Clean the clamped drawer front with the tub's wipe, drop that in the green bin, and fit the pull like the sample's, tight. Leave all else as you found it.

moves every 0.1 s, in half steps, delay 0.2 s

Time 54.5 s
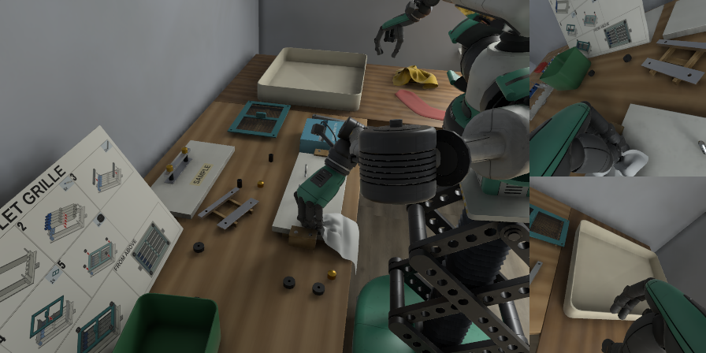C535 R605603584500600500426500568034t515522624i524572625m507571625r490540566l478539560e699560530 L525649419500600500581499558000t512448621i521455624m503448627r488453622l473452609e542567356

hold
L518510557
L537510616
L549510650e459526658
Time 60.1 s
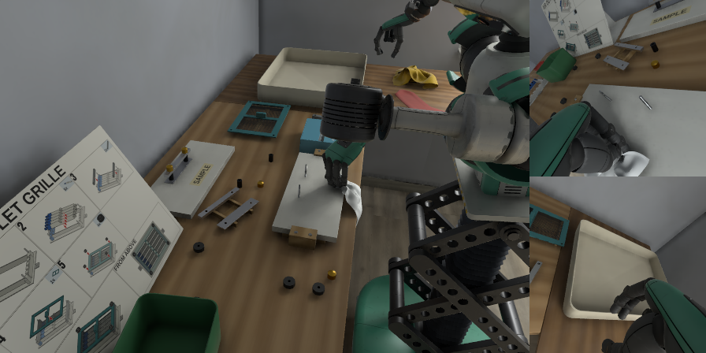C535 R605603585500600500426500568034t515522624i524572625m507571625r490540566l478539560e699560530 L546649459501600500581500558000t512448621i521455624m502448627r488453622l473452609e536571402

L489450486500504500500e499460475
L481436472500508500500e503428463
L474424460500510500500e512402451
L469418453500512500500e514412431
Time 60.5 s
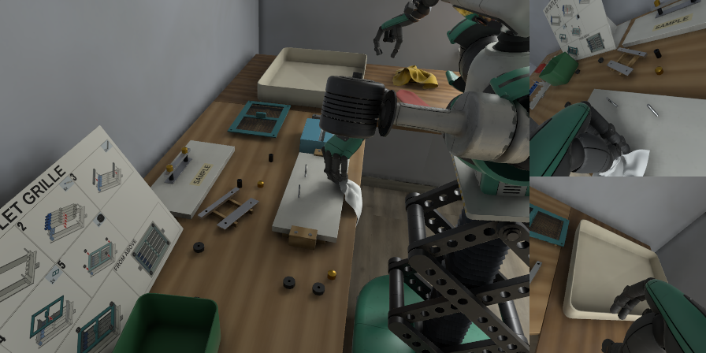C535 R604603585500600500426500568034t515522624i524572625m507571625r490540566l478539560e699560530 L544642458501600500582499557000t512448621i521455624m502448628r488453622l473452609e536568399

L467412452500512500500e518434417
L466410451500514500500e522452412
L466410451499514498500
L465410449499514498500
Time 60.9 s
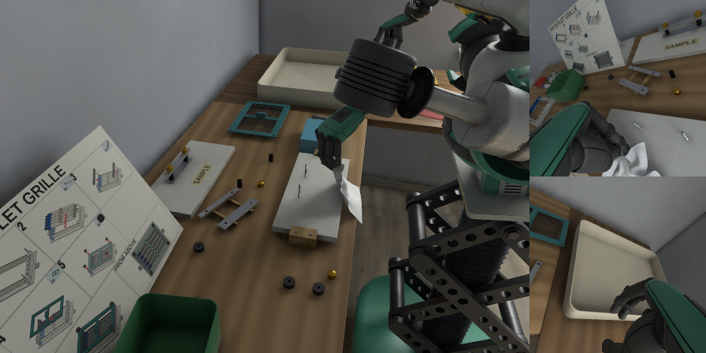C535 R605603585500600500426500568034t515522624i524572625m507571625r490540566l478539560e699560530 L537624448501600501587499550000t512448621i521455624m502448628r488453622l473452609e538550385

L466412448500512500500
L464412447498512501500
L460420442498514501500e542488419
L455428436500514500500
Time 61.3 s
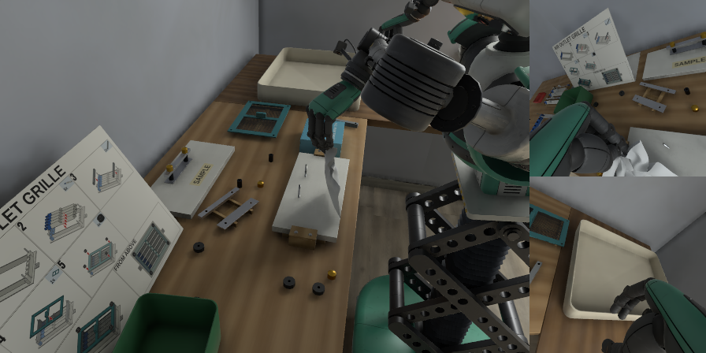C535 R604603585500600500426500568034t515522624i524572625m507571625r490540566l478539560e699560530 L530605437501600501591499541000t512448621i521455624m502448628r488453622l473452609e545544365

L449442428500514500500t507474484
L444456419500514500500
L439472415500514500500
L438482413498514501500
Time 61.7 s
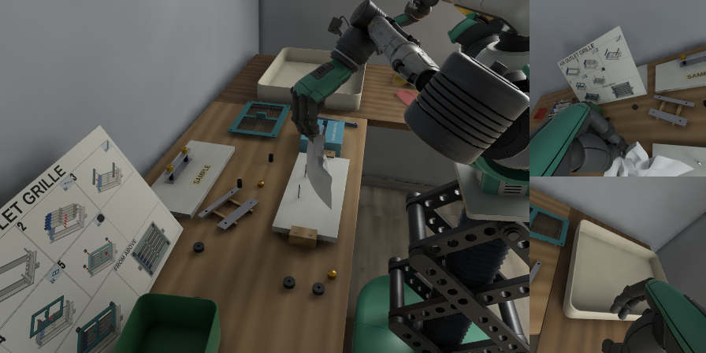C535 R605603585500600500426500568034t515522624i524572625m507571625r490540566l478539560e699560530 L520591423501600500595499531000t512448621i521455624m502448628r488453622l473452609e553545348

L438492413498514501500
L438494413500514500500
L437496412500514500500
L437496412498514501500
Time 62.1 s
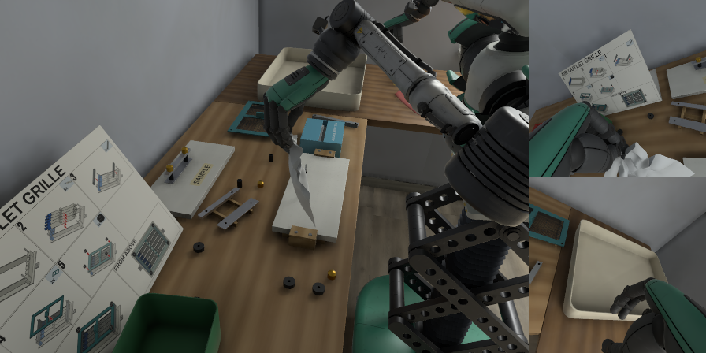C535 R604603585500600500426500568034t515522624i524572625m507571625r490540566l478539560e699560530 L507587404501600500598499522000t512448621i521455624m502448628r488453622l473452609e562554333

L439496411499514503500
L437494412501512502500
L437494412500512500500
L438494413500514500500
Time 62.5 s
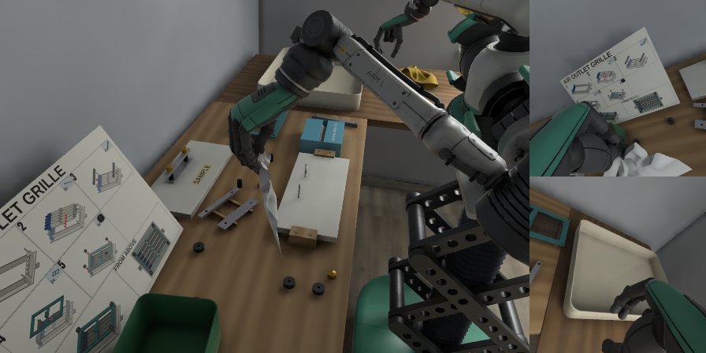C535 R604603585500600500426500568034t515522624i524572625m507571625r490540566l478539560e699560530 L493587385501600500599499512000t512448621i521455624m502448628r488453622l473452609e570562326

L438496413499514503500
L437494412499514503500e503498501
L437494412501514502500e496488505
L438492413501512502500e485490509
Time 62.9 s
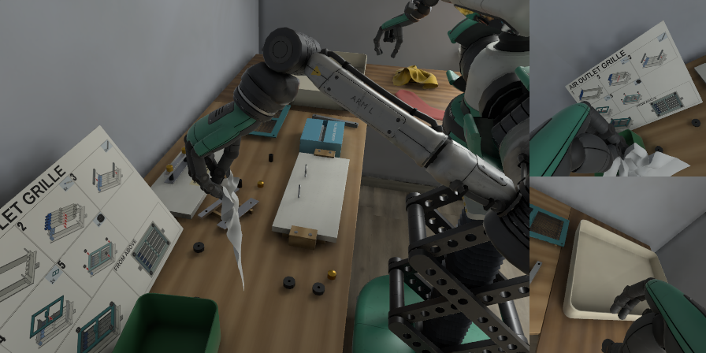C535 R604603585500600500426500568034t515522624i524572625m507571625r490540566l478539560e699560530 L480586367501600500600499502000t512448621i521455624m502448628r488453622l473452609e572565324

L441496417498512501500e479490515
L444496422498512501500
L450496432499512503500
L458496446499510503500
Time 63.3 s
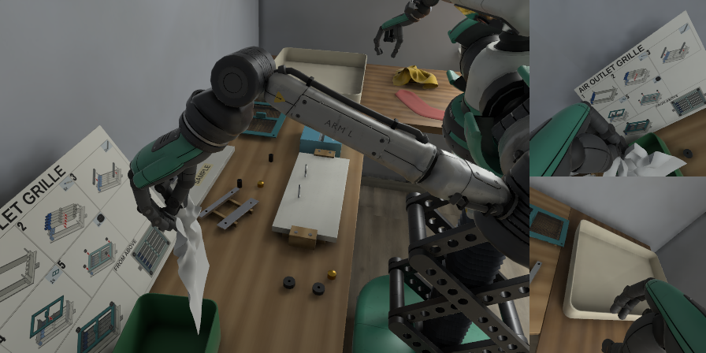C535 R605603585500600500426500568034t515522624i524572625m507571625r490540566l478539560e699560530 L467585348502600500600498493000t512447621i521456624m503448628r488453622l473452609e569562326

L469496460
L479496473500504500500
L489498486
hold
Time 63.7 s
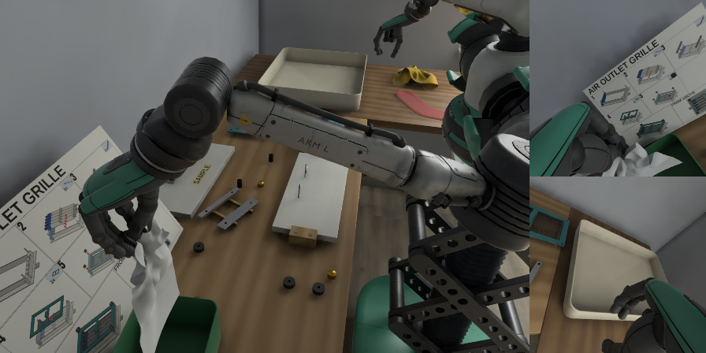C535 R604603585500600500426500568034t515522624i524572625m507571625r490540566l478539560e699560530 L459584337501600500599499488000t512447621i521456624m503448628r488453622l473452609e563560331

hold
L502498499499500503500
hold
L501500502
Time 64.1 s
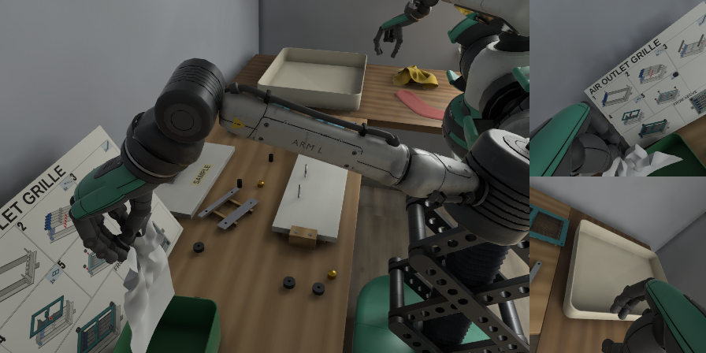C535 R604603585500600500426500568034t515522624i524572625m507571625r490540566l478539560e699560530 L458584336501600500599499487000t512447621i521456624m503448628r488453622l473452609e562559332

hold
L500500500
hold
hold
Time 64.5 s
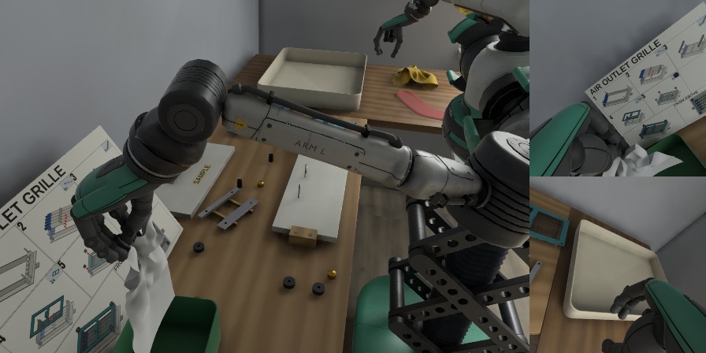C535 R604603585500600500426500568034t515522624i524572625m507571625r490540566l478539560e699560530 L459584336500600500599500487000t512447621i521456624m503448628r488453622l473452609e562560332

hold
hold
hold
L492514510
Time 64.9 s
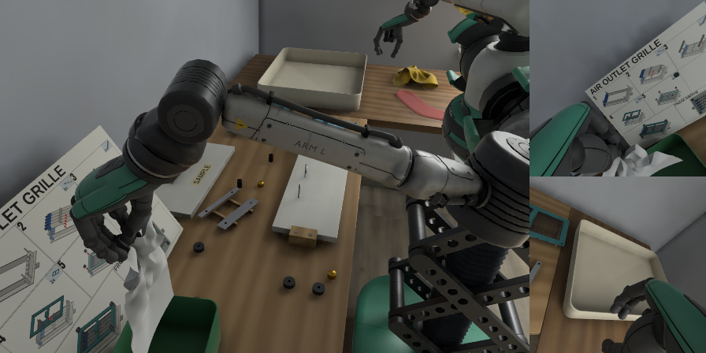C535 R604603585500600500426500568034t515522624i524572625m507571625r490540566l478539560e699560530 L459584336500600500599500487000t512447621i521456624m503448628r488453622l473452609e562560332

L484532516
L486550515
L492562510
L495572503
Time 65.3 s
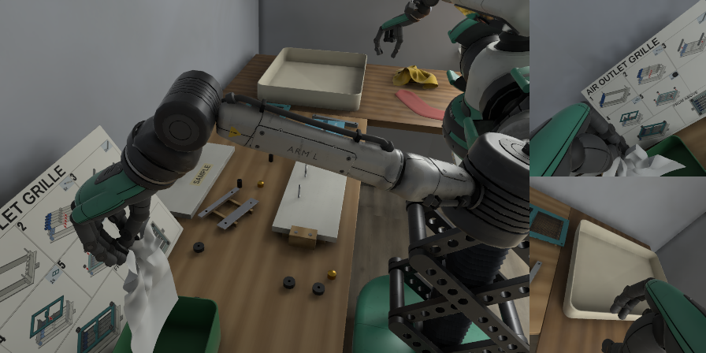C535 R605603585500600500426500568034t515522624i524572625m507571625r490540566l478539560e699560530 L457589338501600500599499487000t512447621i521456624m503448628r488453622l473452609e561560332

L498578501500500500500
L500580500e507516489
L500580500
L500580500
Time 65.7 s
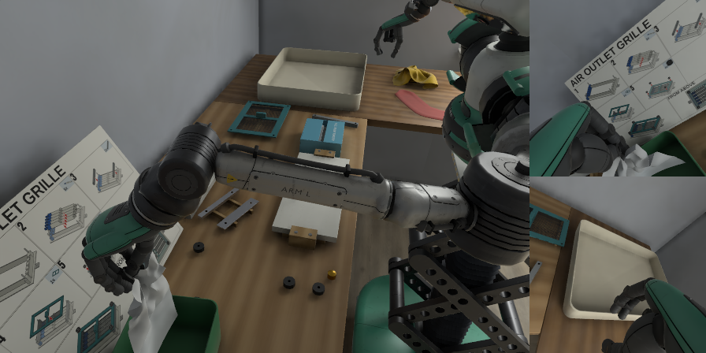C535 R604603585500600500426500568034t515522624i524572625m507571625r490540566l478539560e699560530 L456604339501600500599499487000t512447621i521456624m503448628r488453622l473452609e562565331

L502582499
L500578500
L500570500
L500556500
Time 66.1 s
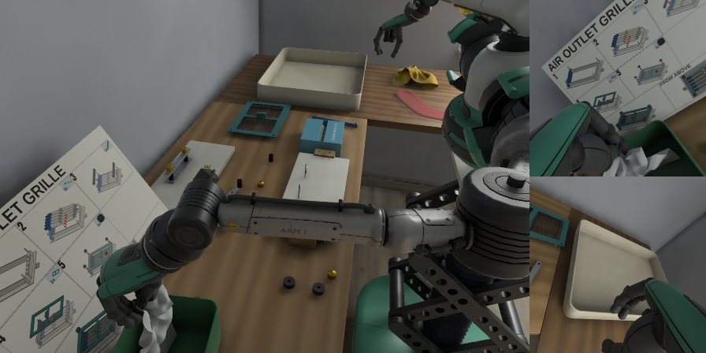C535 R604603585500600500426500568034t515522624i524572625m507571625r490540566l478539560e699560530 L456622339501600500599499487000t512447621i521456624m503448628r488453622l473452609e563569329

L500538500500500500500
L500520500
hold
hold
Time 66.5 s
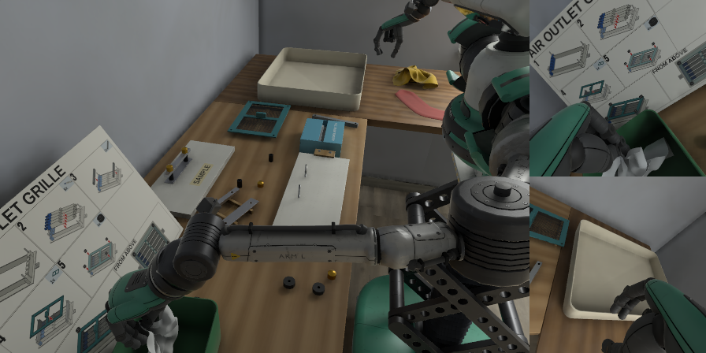C535 R604603585500600500426500568034t515522624i524572625m507571625r490540566l478539560e699560530 L456632339501600500599499487000t512447621i521456624m503448628r488453622l473452609e563572330

hold
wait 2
Lt506478487i498512494m502513493
Lt506483491i499506497m502511494r500500499
Lt503507503i501482505m501497500r502508491l502503498
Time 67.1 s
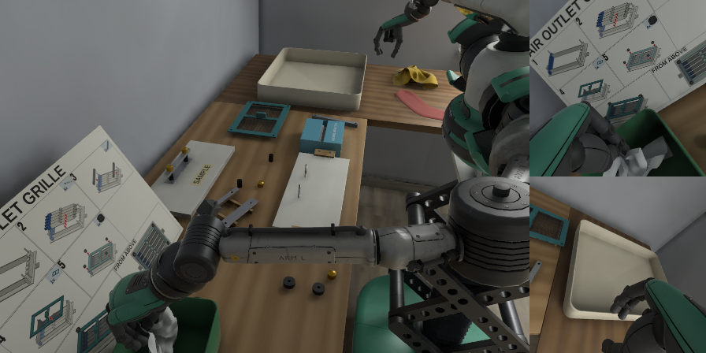C535 R604603585500600500426500568034t515522624i524572625m507571625r490540566l478539560e699560530 L456633339501600500599499487000t512447621i521456624m502448628r488453622l473452609e563572330

Lt501532507i504456505m501474503r504515472l509512485
Lt502554506i503446501m502458501r503509455l510514466
Lt503550501i500459496m502457497r501498460l503505458
Lt503531497m504474496r499493479l499498470
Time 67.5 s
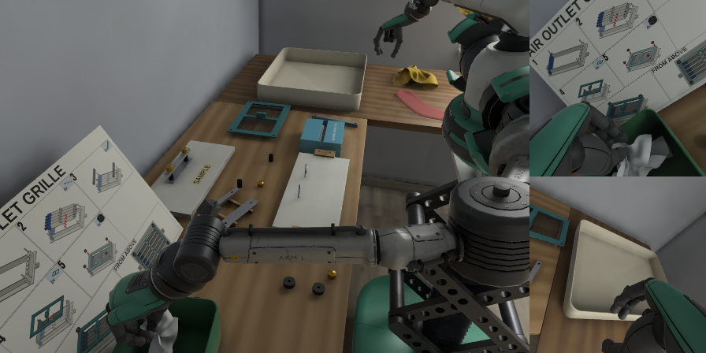C535 R604603585500600500426500568034t515522624i524572625m507571625r490540566l478539560e699560530 L456633339501600500599499487023t513466626i524425630m502431630r491467600l480461599e563572330

Lt501518496i499490497m503487496l499496487
hold
Lr499499499l500499499
hold
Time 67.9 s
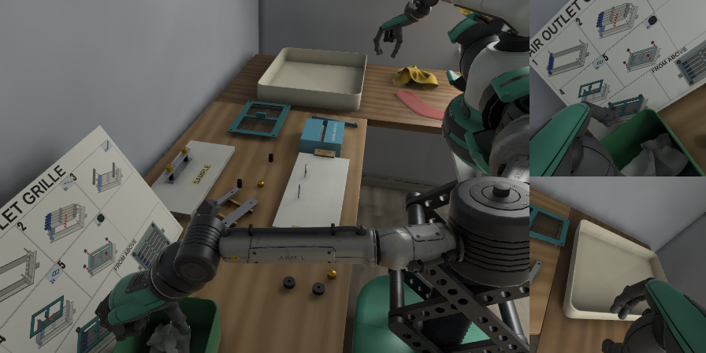C535 R604603585500600500426500568034t515522624i524572625m507571625r490540566l478539560e699560530 L456633339501600500599499487096t515509624i523395624m506395626r491462569l480463562e563572330

hold
Lr500499499l500500499
hold
L501498502t500498500i500502500m500502500r500499498l499499499
L501486502t500493501i500507501m500508500
L501472502t500488501i500512501m500513500
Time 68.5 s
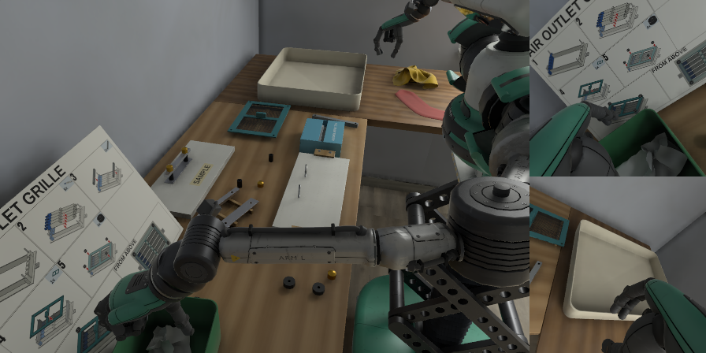C535 R604603585500600500426500568034t515522624i524572625m507571625r490540566l478539560e699560530 L456633339501600500599499487096t515512623i523394624m506394625r490460567l479462560e563572330

L503470512500502500500t500486501i500514500m500512500
L508480528500504500500t500491501i500512500m500512500
L514492550500508500500i500512500m500512500e504490495
L516498570500510500500i500513500m500512500
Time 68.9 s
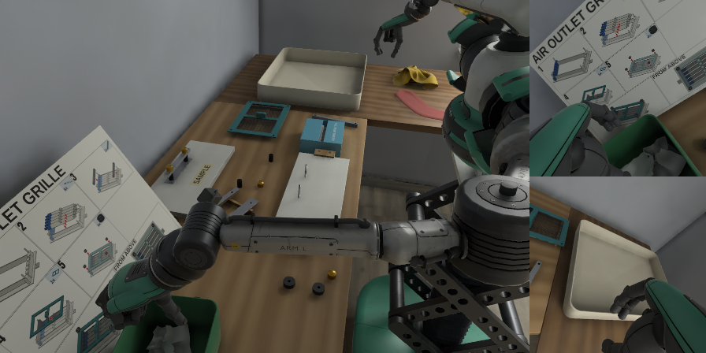C535 R604603585500600500426500568034t515522624i524572625m507571625r490540566l478539560e699560530 L457628341501600500599499486076t515499624i523409625m506408625r490460566l479461560e563572329

L521504585500512500500t500498498i500512500m500512500
L526510597500514500500t500492499i500505500m500505500
L526514601500514500500t500490500i500503500m500505500
L524516602502514499500t500488500
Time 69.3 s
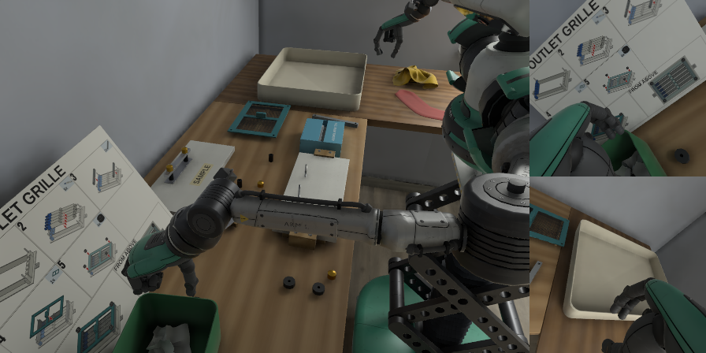C535 R604603585500600500426500568034t515522624i524572625m507571625r490540566l478539560e699560530 L460628356501600500598499478056t515495625i523425625m506423625r490460566l479461560e564570328

L525516599502514499500t500498500i500502500
L525518599500514500500t501488498i500508499m500508498r500500498l500500498e482490516
L525518599500514500500t500497500i500501500m501500500r499500500l501500500e477488521
Re500502500 L525518599500514500500t500494500i500502500m500502500
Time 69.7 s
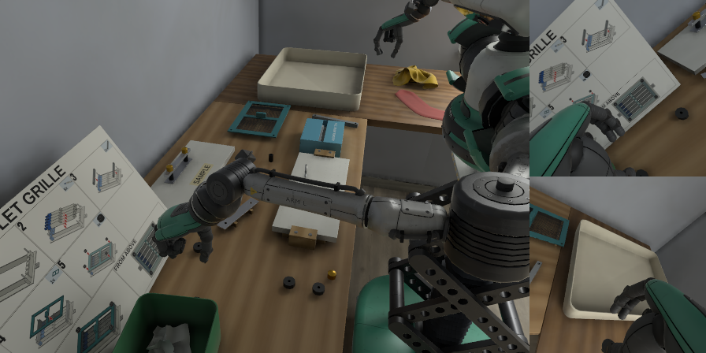C535 R604603585500600500426500568034t515522624i524572625m507571625r490540566l478539560e699560530 L466632377501600500595499468043t515484624i523427625m506427625r490460566l479461560e563571330

L525522599500514500500t499501501i500496501m500497501r500500501l500500501
L524520598500514500500
L522516599502514499500t500501500e469496533
L526520597502514499500m500499500e464496541
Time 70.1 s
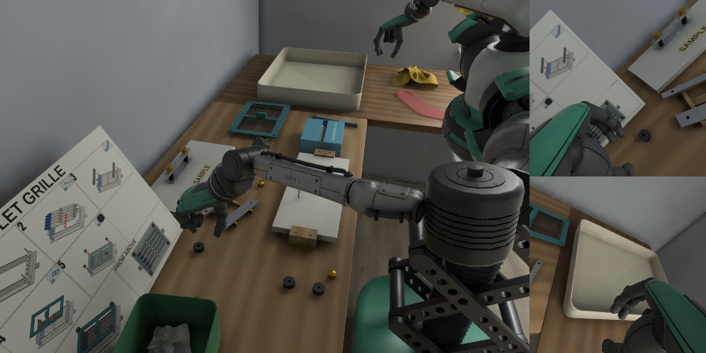C535 R604603585500600500426500568034t515522624i524572625m507571625r490540566l478539560e699560530 L471636399501600500591499459036t515479624i523428626m506428625r490460566l479461560e557570335

L524518591500514500500e466494541
L521518581500512500500
L514514562500508500500
L510510543500506500500
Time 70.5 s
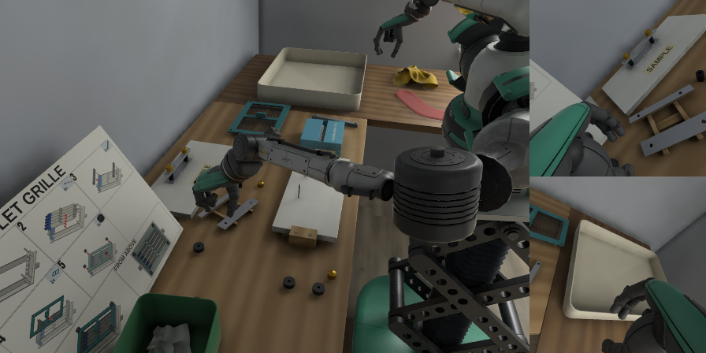C535 R604603585500600500426500568034t515522624i524572625m507571625r490540566l478539560e699560530 L476640419501600500586499449038t515479624i523427626m506427625r490460566l478461560e550569342

L506504522
hold
hold
hold
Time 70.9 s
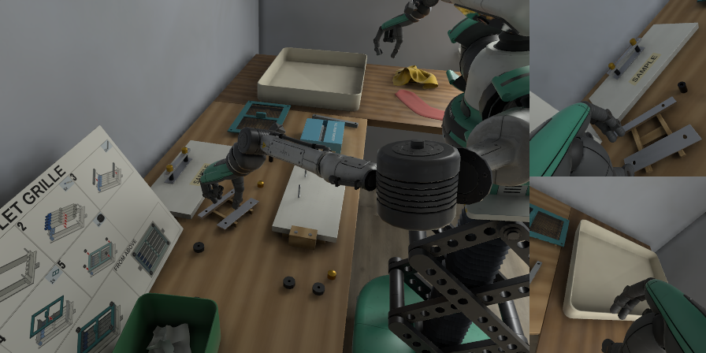C535 R604603585500600500426500568034t515522624i524572625m507571625r490540566l478539560e699560530 L478642427501600500584499446038t515479624i523427626m506427625r490460566l478461560e546570348

hold
L509512511500504500500t500499500i500501500m500501500
L521526523500508500500
L527538530500512500500
L530542531501512502500
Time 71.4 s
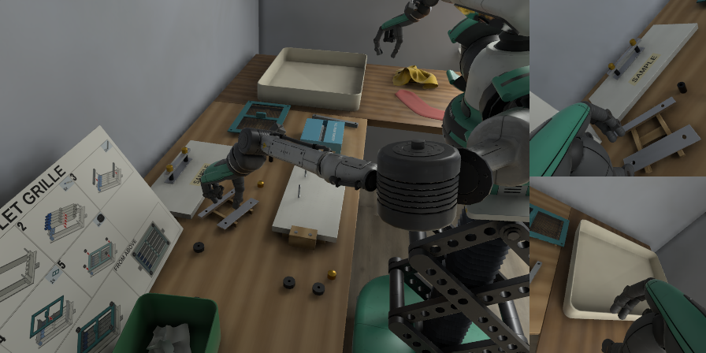C535 R604603585500600500426500568034t515522624i524572625m507571625r490540566l478539560e699560530 L478642427501600500584499446037t515479624i523427626m506427625r490460566l478461560e546570348

L522544522500508500500
L512542512
L502534503
L501526502
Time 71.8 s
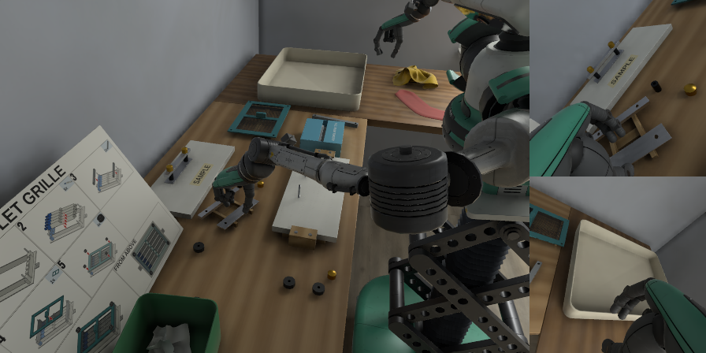C535 R604603585500600500426500568034t515522624i524572625m507571625r490540566l478539560e699560530 L484651433501600500579499439036t515479624i523428626m506428625r490460566l478461560e545574350

L500512500
Le500496500
L501506497500500500500i501499500
Lt500497500i501503500m500502500
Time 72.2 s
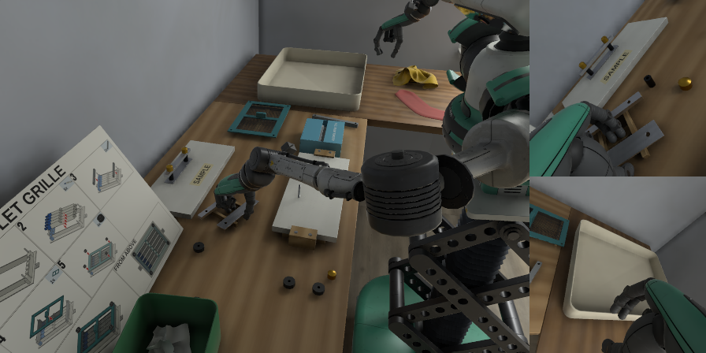C535 R605603585500600500426500568034t515522624i524572625m507571625r490540566l478539560e699560530 L484656434501600500579499439035t515479624i523429625m506428625r490460566l478461560e544576351

Lt500495500i500505500m500505500
Lt500495500i500505500
Lt500495500i500506500m500505500
Lt500496500i500506500m500505500
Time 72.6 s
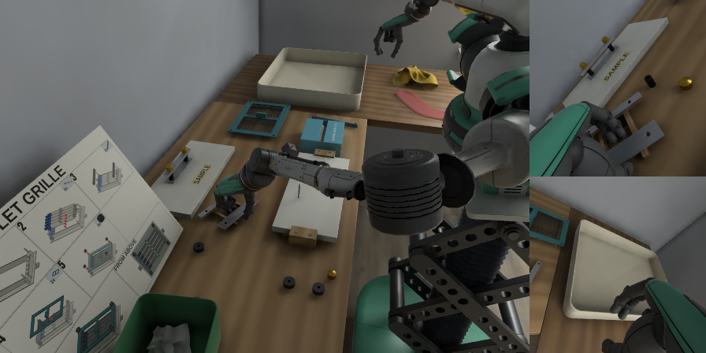C535 R605603585500600500426500568034t515522624i524572625m507571625r490540566l478539560e699560530 L484656434500600501579500439031t515476624i524429626m506430625r490460566l478461560e544575351

Lt500496500i500506500m500505500
Lt500501500i500507500m500499500
Lt500497499i500503499m500501499
Lt500492498i499504498m500503498r500500499l501500498
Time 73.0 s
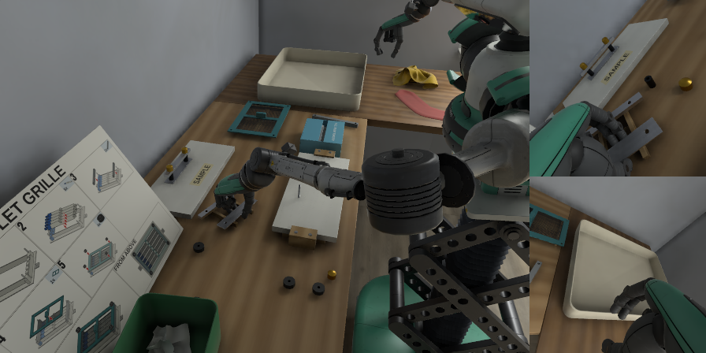C535 R605603585500600500426500568034t515522624i524572625m507571625r490540566l478539560e699560530 L484656434500600501579500439023t515473625i524434626m506435626r490460566l478461560e544575351

Lt501489497i499504498m500505498r500500497
Li499505499l501500497
Lt501491498r500500497
Li499506499r500500497l501500497
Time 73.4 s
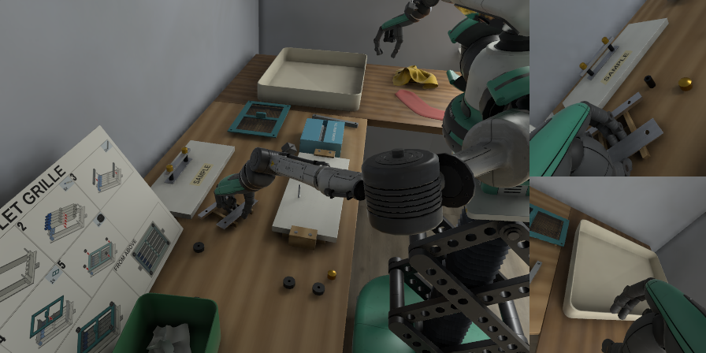C535 R605603585500600500426500568034t515522624i524572625m507571625r490540566l478539560e699560530 L484656434500600501579500439022t515472624i524434625m506435625r490460565l479461558e544575351

Lr500500497
hold
L502502496r500499497l500500498
L505488497499498498500
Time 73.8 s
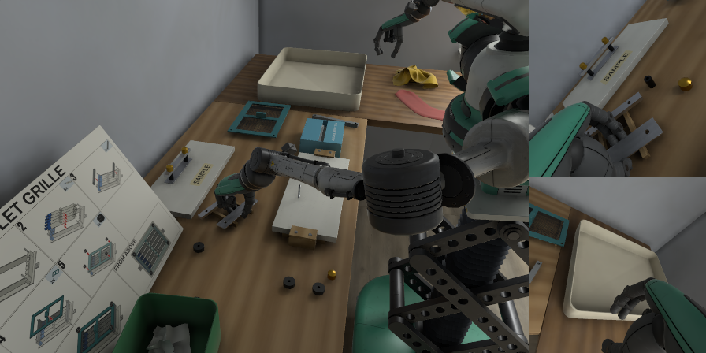C535 R605603585500600500426500568034t515522624i524572625m507571625r490540566l478539560e699560530 L484656434500600501579500439022t515472624i524434626m506435625r490460560l479461555e544575351

L510472501499494498500
L526456512500490500500r499499498l500499498
L547452523500484500500
L567450530500478500500
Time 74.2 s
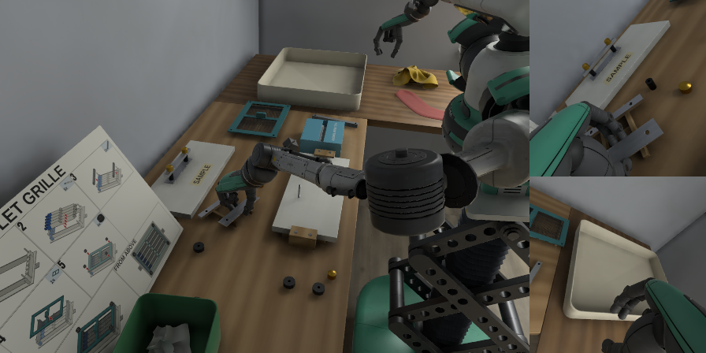C535 R604603585500600500426500568034t515522624i524572625m507571625r490540566l478539560e699560530 L485652434501600501581500441022t515472624i524435626m506435625r490460558l479461553e545574350

L578450537500476500500m500504499r500498499l500499499e497478507
L585454540499476498500
L585458540499476498500
L580464536499476498500
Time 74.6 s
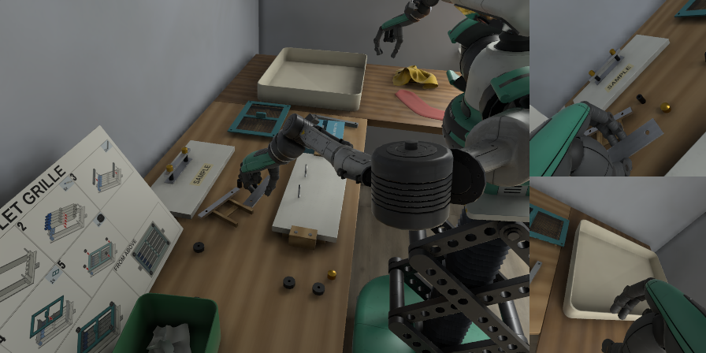C535 R605603585500600500426500568034t515522624i524572625m507571625r490540566l478539560e699560530 L500642441500600501589500455022t515472624i524435626m506435625r490458556l478459551e545571349

L571470532500480500500
L555478525500486500500
L536486518499490498500
L517492509
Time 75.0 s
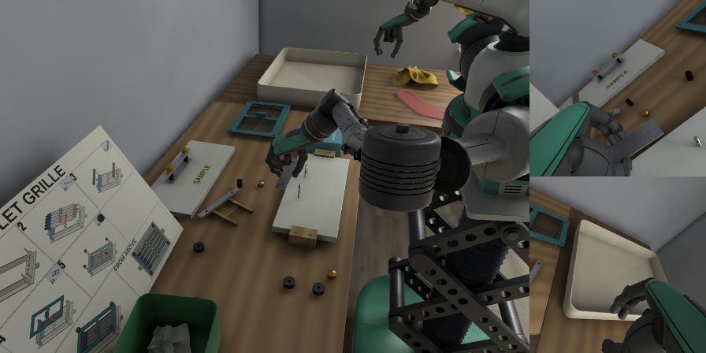C535 R604603585500600500426500568034t515522624i524572625m507571625r490540566l478539560e699560530 L516634448500600502595500469022t515472624i524435626m507435625r490457556l478459551e542568355

L507496503
hold
hold
L512510512497500502500e492496521
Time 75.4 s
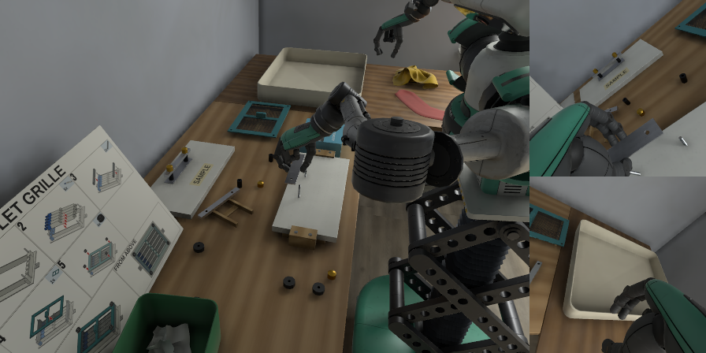C535 R604603585500600500426500568034t515522624i524572625m507571625r490540566l478539560e699560530 L519633450501600501596499473022t515472624i524435626m507435625r490457556l478459551e541568358

L523520523496500505500e485500537
L529524532497502507500e483506545
L528524527496502505500e485510542
L518520517e491508531
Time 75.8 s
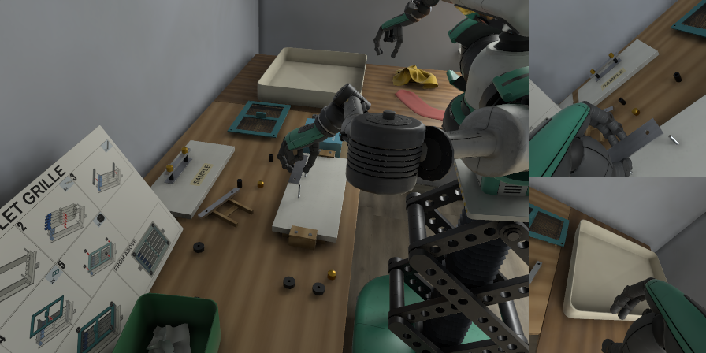C535 R604603585500600500426500568034t515522624i524572625m507571625r490540566l478539560e699560530 L522635453499600499596501472022t515472624i524435626m507435625r490457556l478459551e539567362

L509516507
L503514501
L500512500
L500514500
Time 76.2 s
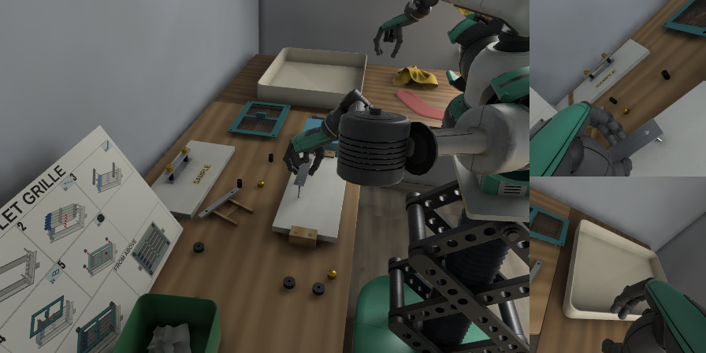C535 R604603585500600500426500568034t515522624i524572625m507571625r490540566l478539560e699560530 L525640456497600498596502472022t515472624i524435626m507435625r490457556l478459551e537569368

L500512500
L500506500
L500502500
hold
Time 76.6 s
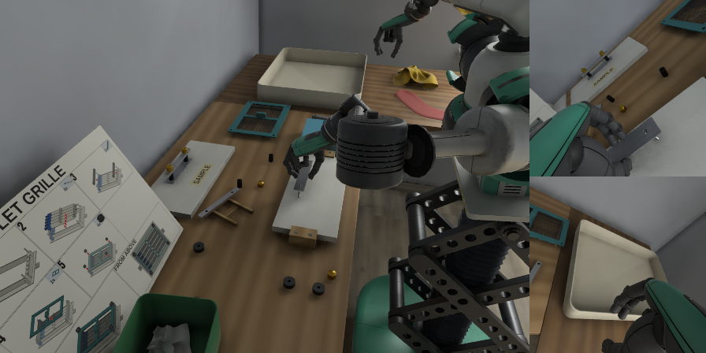C535 R604603585500600500426500568034t515522624i524572625m507571625r490540566l478539560e699560530 L525642456497600498596502472022t515472624i524435626m507435625r490457556l478459551e537571368

hold
L500492500
L500484500
L499480498
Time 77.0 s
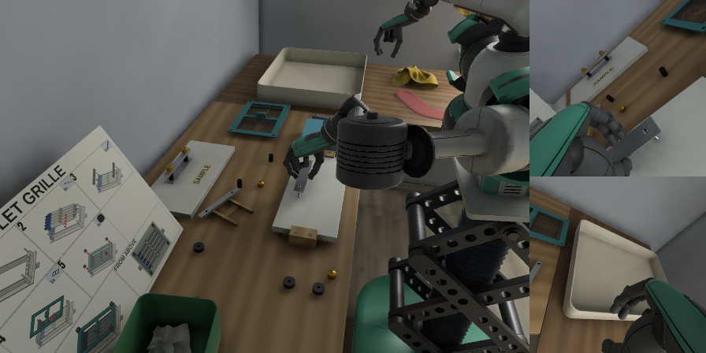C535 R604603585500600500426500568034t515522624i524572625m507571625r490540566l478539560e699560530 L525642456497600498596502472022t515472624i524435626m507435625r490457556l478459551e537571369

L500480496
L499480494
L498480492
L499488494
